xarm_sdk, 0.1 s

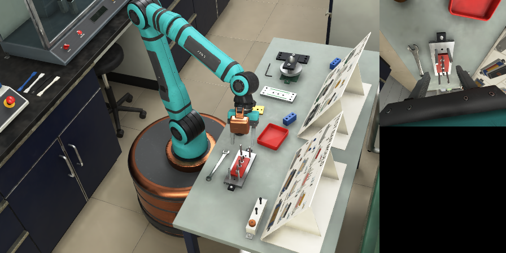R 498 -131 98, 21 -42 -88, 90 45 0, 64. Camera 1250 -1071 1370, -53 49 -69, 75 64 -13
arm.set_servo_cartesian([498.5, -131.0, 98.1, 180.0, 27.9, 116.5])
arm.set_gripper_position(491)

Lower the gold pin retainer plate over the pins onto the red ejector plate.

arm.set_servo_cartesian([471.7, -80.1, 110.3, 180.0, 27.9, 135.0])
arm.set_gripper_position(490)
